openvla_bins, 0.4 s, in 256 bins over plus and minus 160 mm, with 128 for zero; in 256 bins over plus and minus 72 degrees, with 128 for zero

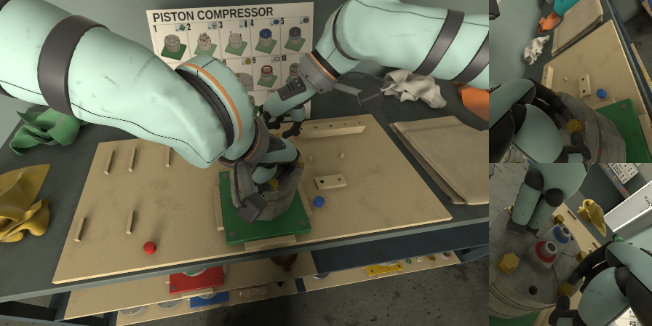R 59 -45 418, 0 62 78, -99 12 -10, 7, tips 15 24 90, 15 50 91, 5 36 59. L 44 34 357, -1 64 77, -80 46 -39, 6, tips 15 -25 91, 15 -51 91, 6 -36 60. Base. Head -1 37. Camera 460, 0 -63 -78

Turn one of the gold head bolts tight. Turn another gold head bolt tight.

128 128 128 128 119 117 0 128 132 126 128 124 126 128 128 124 128 128 128 129 119 116 0 128 127 126 129 133 126 128 128 125 128 128 128 128 128
